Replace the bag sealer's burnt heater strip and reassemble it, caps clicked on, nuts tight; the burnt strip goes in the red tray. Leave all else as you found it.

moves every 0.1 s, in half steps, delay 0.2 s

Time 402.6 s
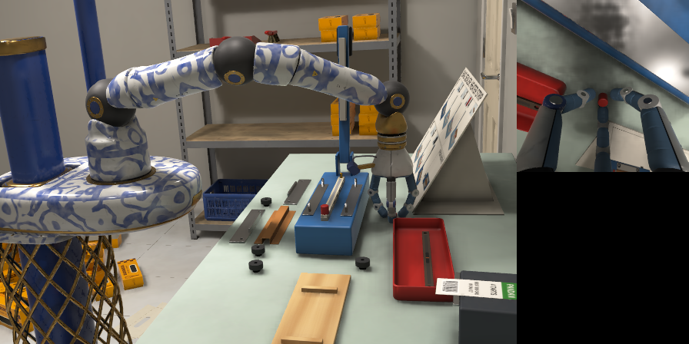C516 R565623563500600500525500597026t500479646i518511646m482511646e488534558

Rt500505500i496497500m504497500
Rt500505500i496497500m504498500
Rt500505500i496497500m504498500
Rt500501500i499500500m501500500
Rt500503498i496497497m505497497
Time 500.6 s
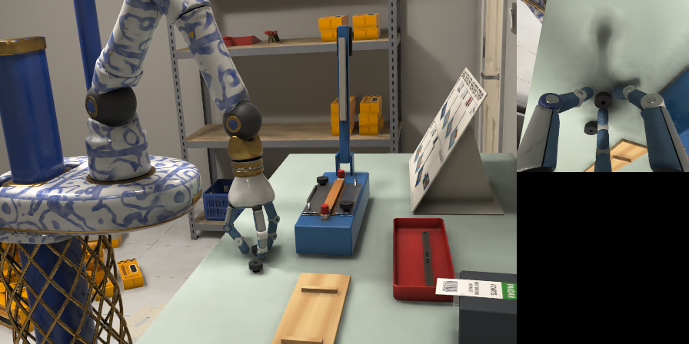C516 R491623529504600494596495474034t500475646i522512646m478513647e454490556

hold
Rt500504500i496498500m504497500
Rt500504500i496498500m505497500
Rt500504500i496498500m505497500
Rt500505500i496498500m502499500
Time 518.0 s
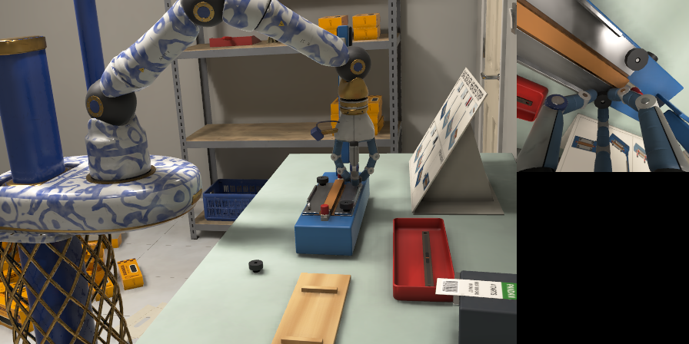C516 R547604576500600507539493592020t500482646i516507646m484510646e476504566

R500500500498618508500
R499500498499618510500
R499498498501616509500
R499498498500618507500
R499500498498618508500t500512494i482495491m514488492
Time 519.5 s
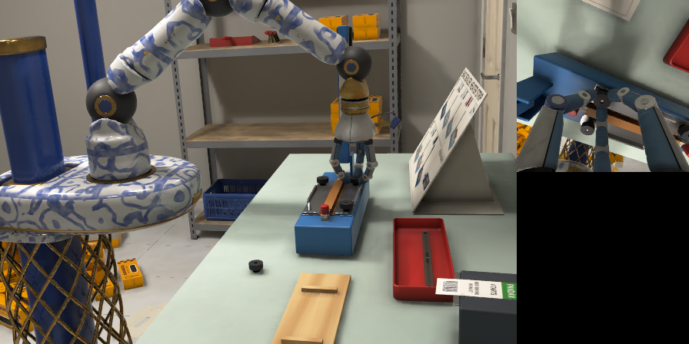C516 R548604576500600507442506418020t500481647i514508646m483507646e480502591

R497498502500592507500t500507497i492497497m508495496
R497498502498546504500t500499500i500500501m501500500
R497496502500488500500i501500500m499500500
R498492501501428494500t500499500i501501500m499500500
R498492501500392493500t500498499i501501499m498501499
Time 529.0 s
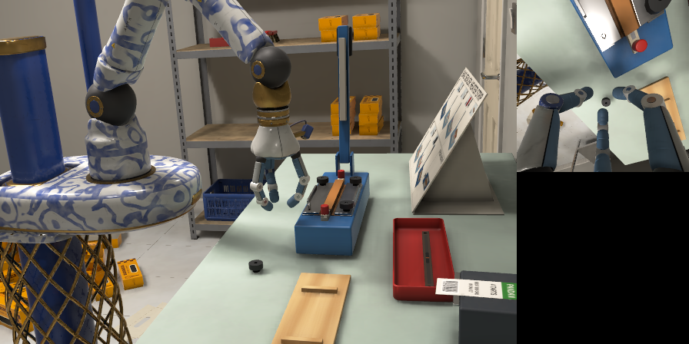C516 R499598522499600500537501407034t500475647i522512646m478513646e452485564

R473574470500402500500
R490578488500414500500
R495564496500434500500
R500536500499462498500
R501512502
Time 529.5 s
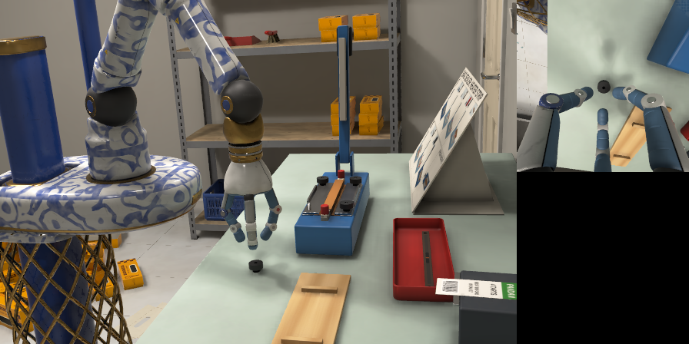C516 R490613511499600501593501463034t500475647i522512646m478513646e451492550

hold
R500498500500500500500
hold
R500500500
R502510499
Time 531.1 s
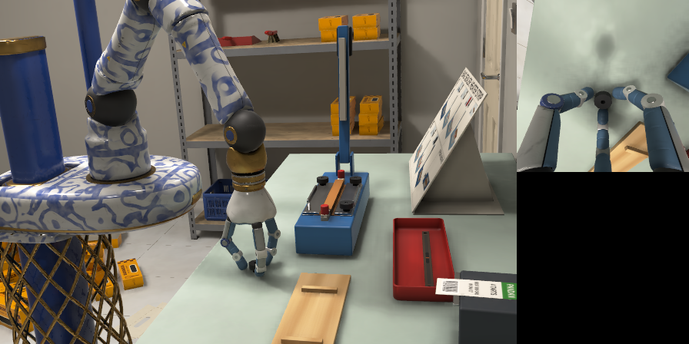C516 R491623511500600500596500473030t500478647i521512647m479512647e454497546

Rt500505500i495497500m505497500
Rt500501499i498499499m502499499
Rt500504498i494497497m506497497
Rt500508496i490494494m510494494
Rt500510496i488493494m512493494
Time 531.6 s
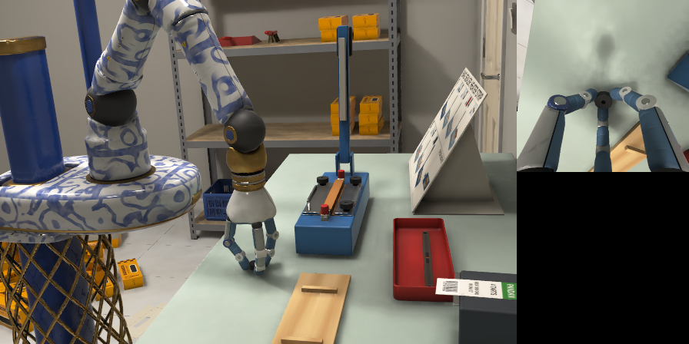C516 R491622511500600500596500473023t500482647i518510648m483510648e454497546

hold
Ri490494495m510494495
hold
Rm510493495
hold
R500498500500498500500
R500480500500484500500
R500454500500466500500
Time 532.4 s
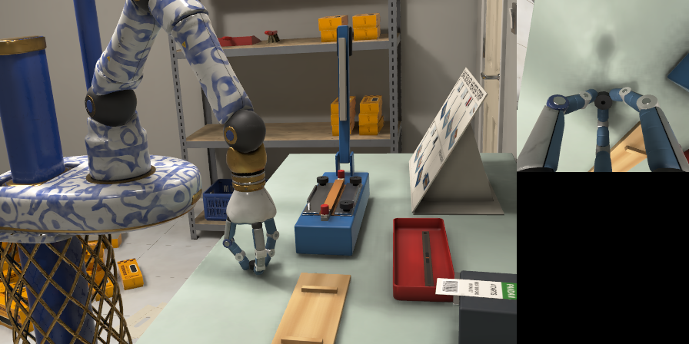C516 R491623511500600500596500473021t500482647i517510646m484509646e454497546

R501428502500444500500
R502412503500424500500
R511418514500410500500
R524434525500400500500
R536456536500394500500
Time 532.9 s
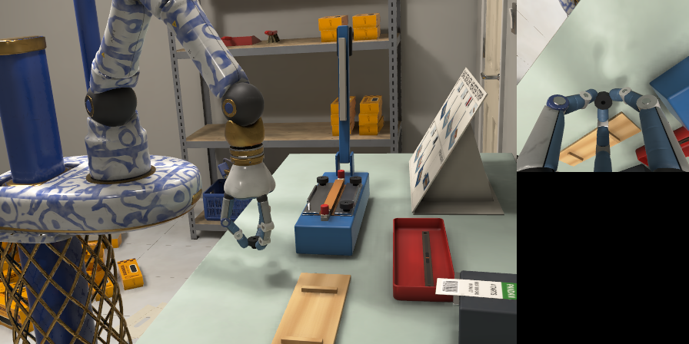C516 R491608511500600500599500513021t500482647i517510646m484509646e446490550

R543476544501394502500
R549490549501396502500
R551498553500396500500
R552500554502394499500
R552500554502394499500t500509496i490492495
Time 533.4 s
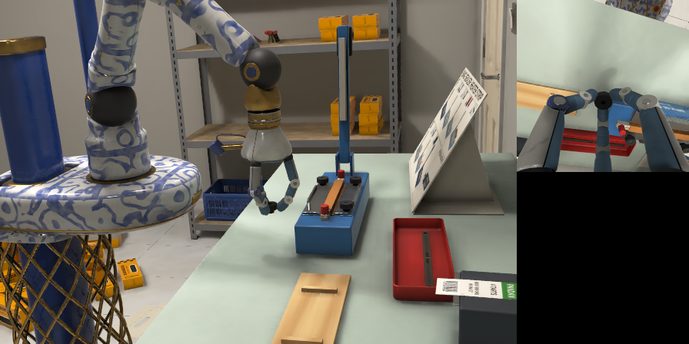C516 R501598521499600500544500590021t500482647i517510646m484509646e443487552

R552500554499396498500
R552500554499398498500
R544506545502412499500e517524479
R531512533502436499500e516524480
R516510518499464498500e510512489
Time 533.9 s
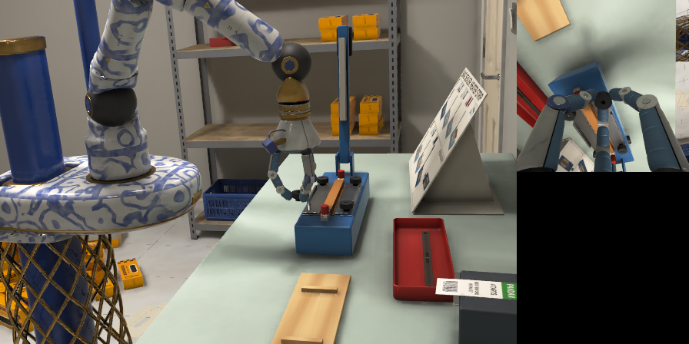C516 R515598536500600499449500586021t500482647i517509646m484509646e448491549

Re503504498
R500500500502498499500
hold
hold
Rt500510495i489493494m510492494
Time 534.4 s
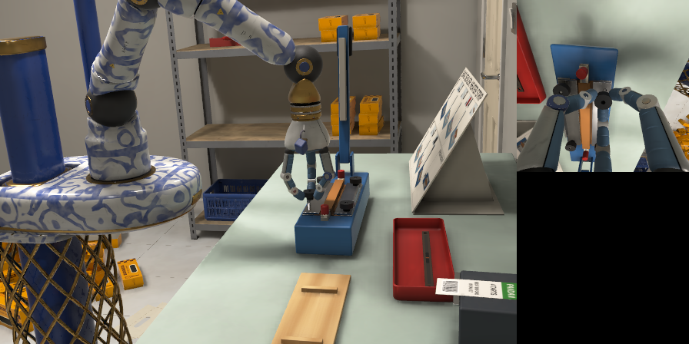C516 R520600541500600500424500566021t500482647i517509646m484509646e450495546

R498504501t500513494i485491492m514490492
R497508502t500514493i485490491
R499510503
R500510500
R500510500
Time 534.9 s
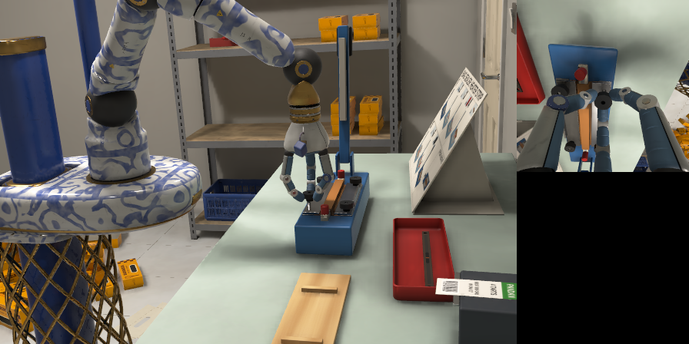C516 R519601541500600500425500566020t500483646i516509646m484509646e451495546

R500510500
R500514500
R500498500i487491493
hold
hold
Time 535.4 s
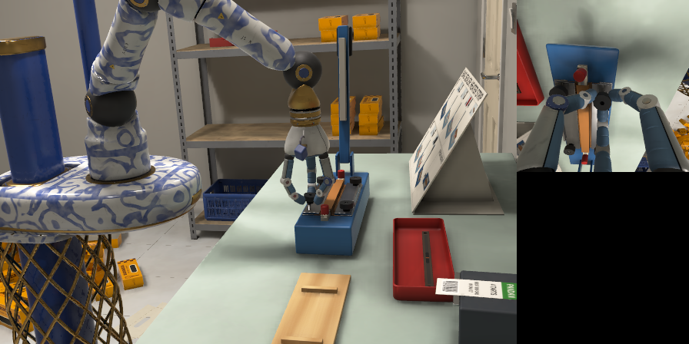C516 R519602541500600500425500566020t500482647i516509645m485509646e451495546

hold
hold
hold
R499502498
R499506498
R500512500
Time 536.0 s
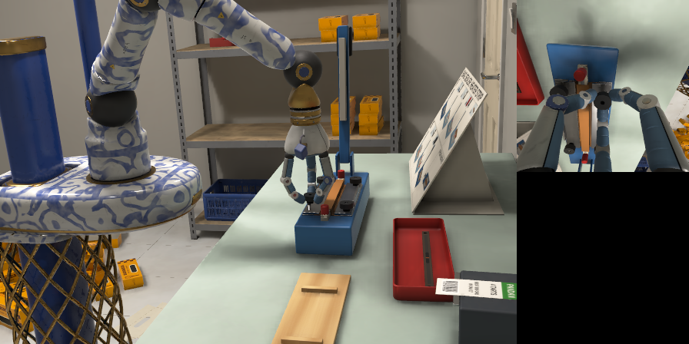C516 R519602541500600500425500566020t500482647i516509645m484509646e451495546

R500516500
R500500500
Ri488491495
hold
hold
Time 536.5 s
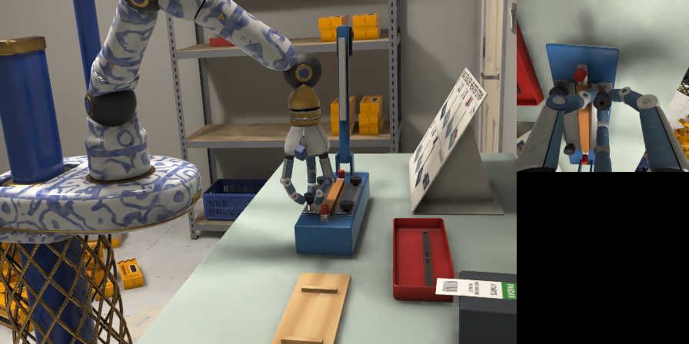C516 R519602541500600500425500566020t500482647i516509645m485509646e451495546

Ri487490493m513490493
hold
R499502498
R497498499
hold
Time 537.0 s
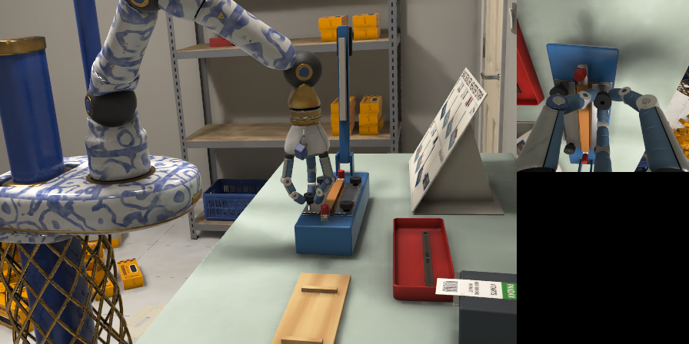C516 R519602541500600500425500566020t500482647i516509646m485508646e451495546

R499502498
R499508498
R500512500
R500500500
hold
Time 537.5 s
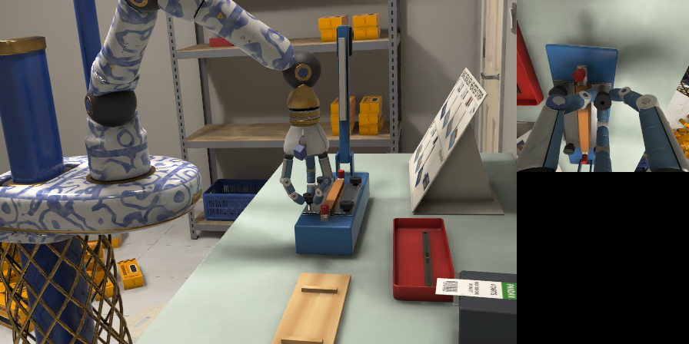C516 R519602541500600500425500566020t500482647i516509646m485508646e451495546

hold
hold
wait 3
R500502500
R500504500t500515492i488489493m512490493
hold
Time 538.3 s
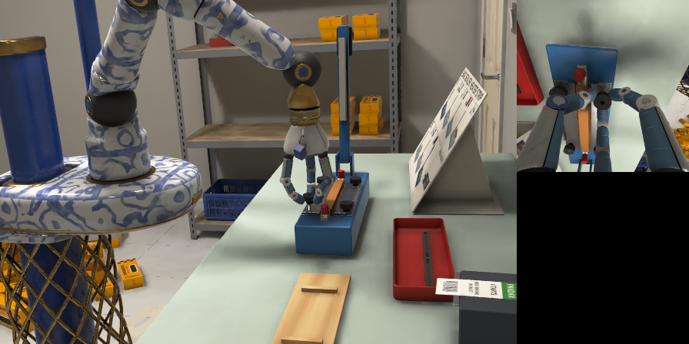C516 R519602541500600500425500566020t500482647i516509646m485508646e451495546

hold
hold
R499500498
hold
R500500500
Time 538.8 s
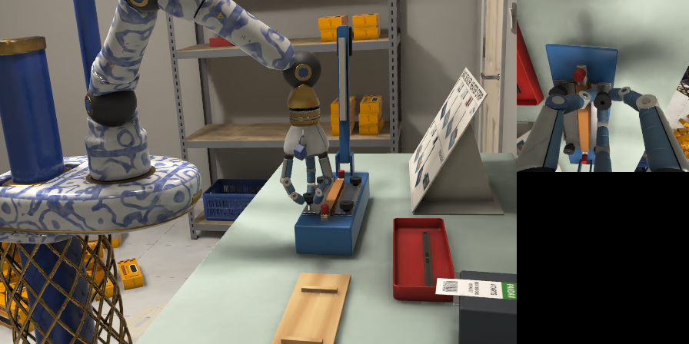C516 R519602541500600500425500566020t500482646i517508646m485508646e451495546

R499498503
hold
R501502502
R502504499
R502504499
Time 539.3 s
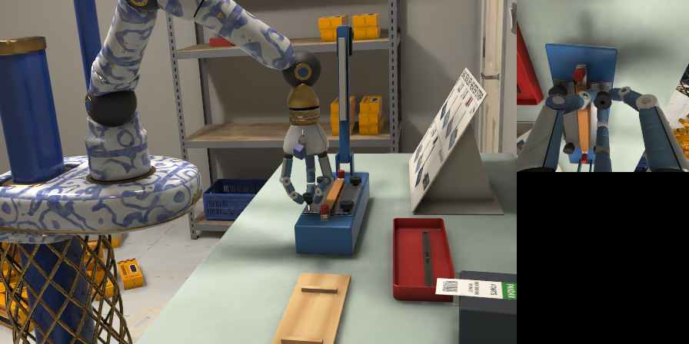C516 R519602541500600500425500566020t500482646i517508646m485508646e451495546

R500506500
hold
R500504500
hold
R500504500
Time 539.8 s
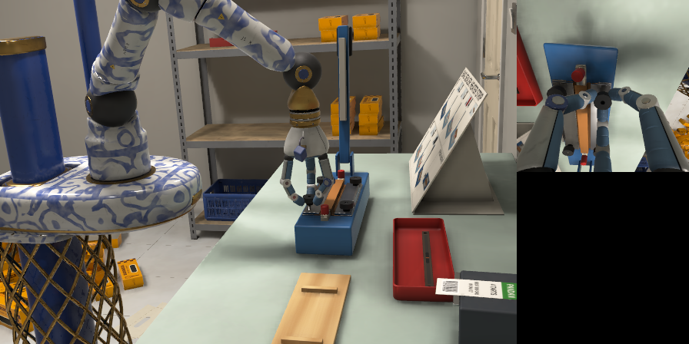C516 R519603541500600500425500566020t500482646i517508646m485508646e451496546

R500504500
R499504498
R500504500
R500506500
hold
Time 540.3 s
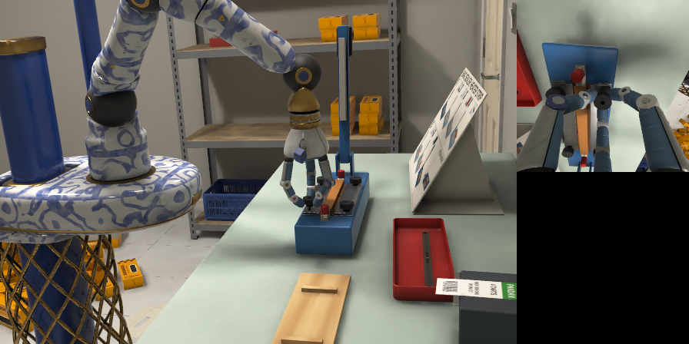C516 R519604541500600500425500566020t500482646i517508646m484508646e452496545

R500504500i487490493m511489494
R500504500
R500506500
hold
R500506500t500515493m513489493
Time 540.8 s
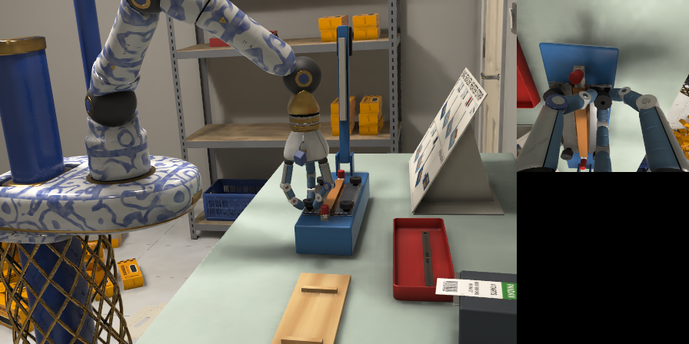C516 R519605541500600500425500566020t500482646i516509646m484508646e452496545

hold
R500508500
R500506500
hold
hold
hold
R500500500
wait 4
R500502500500550500500
R500502500500600500500
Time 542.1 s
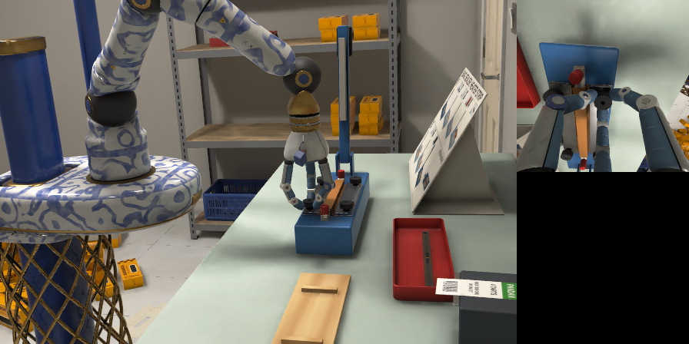C516 R519605541500600500425500566020t500482646i516509646m484508647e452496545

R500502500500616500500
R500502500501618502500
R500502500501620502500
R500502500500620500500
R500502500500618500500
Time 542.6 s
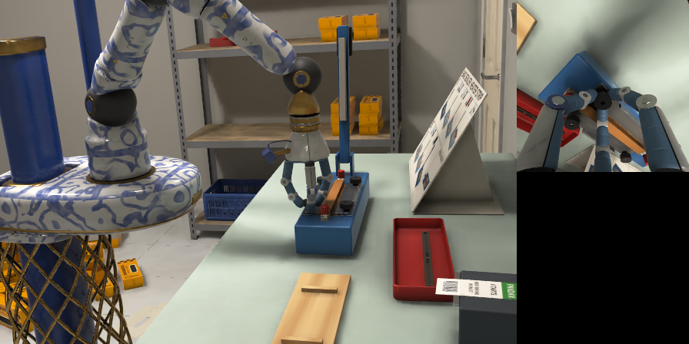C516 R519605541500600500518500598020t500482646i517508646m484508647e456493554

R500502500501618502500
R500502500501620502500
R500502500500620500500
R499500503500620500500
R501500502500620500500
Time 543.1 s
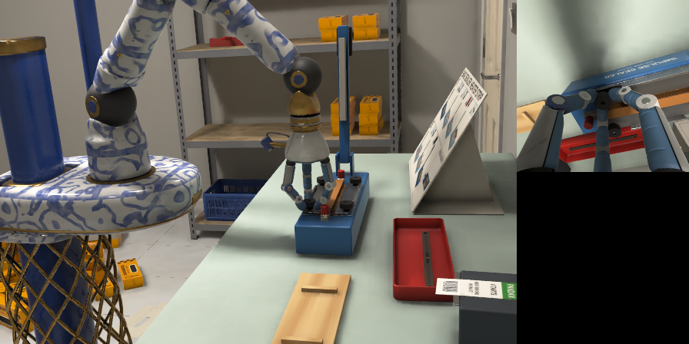C516 R519605541500600500596500527020t500482646i517508646m484508647e460491562

R501502502502618499500
R501502502502618499500
R501502502501618502500
R501502502501618502500
R501502502500618500500
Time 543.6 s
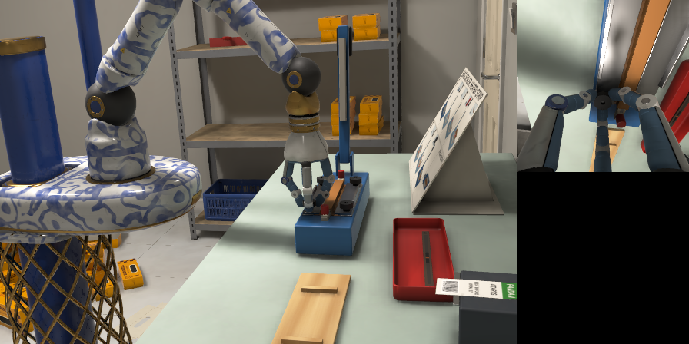C516 R519605541501600500574500433020t500482646i517508646m484508647e462490569

R501502502500618500500
R501502502500620500500
R501502502500618500500t500515493m513489492
R503502501500618500500
R503502501500618500500
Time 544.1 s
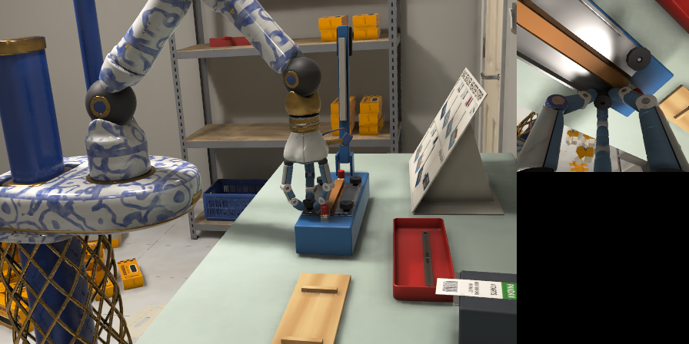C516 R519605541501600500462501407020t500482646i517509646m484508647e467491578

R503502501500618500500
R503502501500610500500t500511495i490492495m510491494
R502500499500570500500t500504498i497497498m504497498
R502500499500520500500t500499500i501500500m499500500
R502498499500458500500t500498500i501500500m499500500
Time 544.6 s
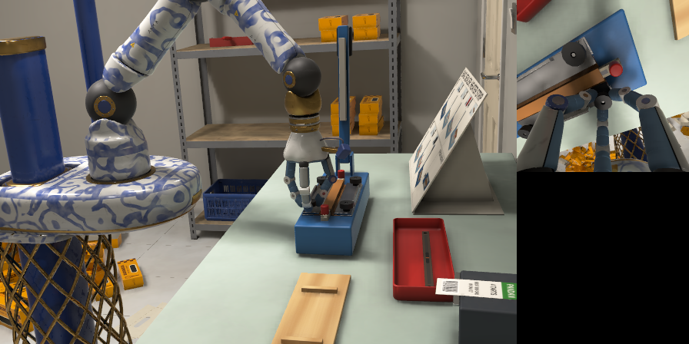C516 R519605541501600500402501479021t500482646i517509646m484509647e471494586

R500494500500406500500t500498500i501500500m498500500
R500492500499384498500t500498500i502500500m498501500
R500492500499382498500t500497500
R499496498500382500500t500498500
R499498498500382500500m498501500
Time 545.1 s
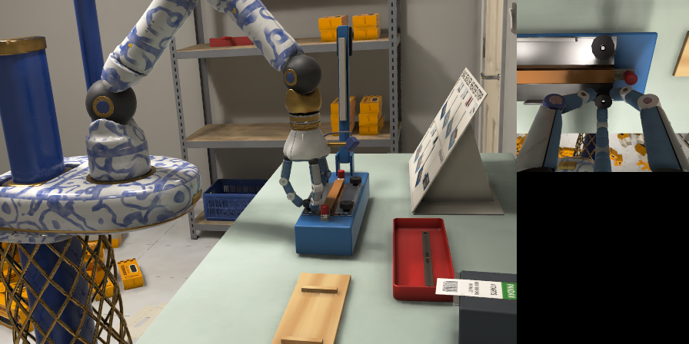C516 R519604541501600500446500416027t500479646i519510647m481510647e468491580

R500498500500382500500i501501500
R500498500500382500500t500499501m499501500
R500498500500382500500t500499500
R500498500500382500500t500499500i500501500
R500498500500382500500m500501499
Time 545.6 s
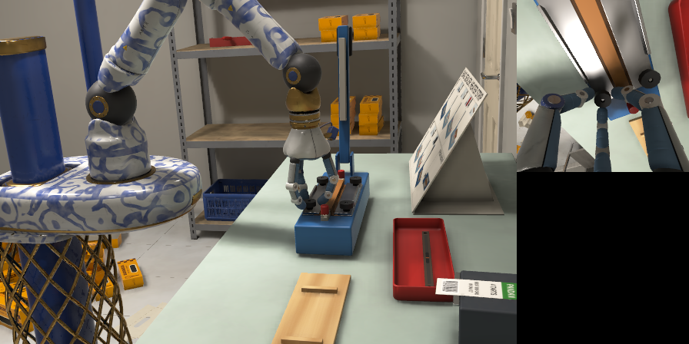C516 R519603541500600500542500409031t500477647i520511647m479511647e464490574

R500498500500382500500
R499498498500382500500
R499500498500382500500e483502463
R500500500500382500500
R500500500500382500500
